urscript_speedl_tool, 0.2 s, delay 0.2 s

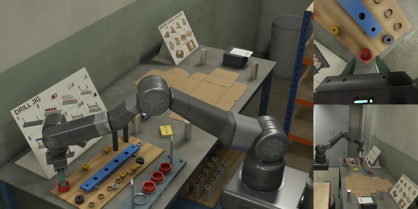R -347 1081 1241, 0 100 0, 27 0 -96, 60. Base. Camera 1147, 0 53 85, 100 0 0

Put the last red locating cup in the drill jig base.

speedl(in_tool([0.000, 0.000, 0.091, 0.00, 0.00, 0.00]), a=5)
rq_move(116)
set_base([0.000, 0.000, 0.00])
